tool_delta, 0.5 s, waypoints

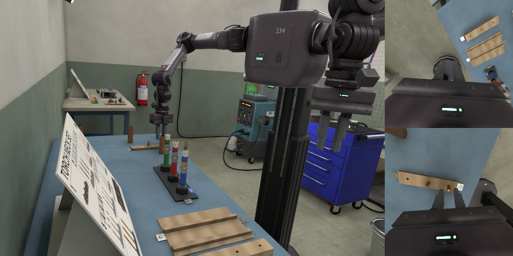R -129 375 1219, 0 100 0, 77 0 63, 24. L 299 147 512, 0 100 0, -98 0 22, 20. Base. Camera 434, 2 25 97, 100 -8 0

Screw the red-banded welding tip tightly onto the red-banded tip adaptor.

R500499532501500499476 L500500500500500500500 B500500500
